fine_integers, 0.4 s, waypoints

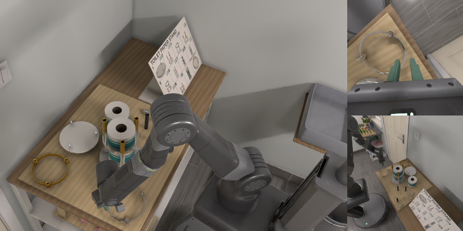R 424 283 860, 0 0 -100, 36 93 0, 22. Base. Camera 39 702 2066, 27 -58 -76, -83 -54 11
42401,28312,86040,5737,30845,-22,2243,0,0,0

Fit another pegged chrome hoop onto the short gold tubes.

42643,27998,77686,5731,30847,-17,2243,-6,8,0
